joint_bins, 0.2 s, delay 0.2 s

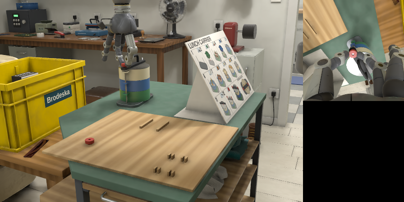R joints 6 58 12 57 -33 79 8, 780 -2 181, -1 0 -100, 90 -43 -1, 22, tips 0 -25 175, 30 107 170, 0 20 178, -30 109 170. Torso joints 759. Base. Camera 59 1044 415, 48 -83 -30, -87 -50 -2

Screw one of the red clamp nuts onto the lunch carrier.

133 129 140 129 117 129 53 48 128 129 128 128 128 128 128 128 128 128 128 128 128 128 128 128
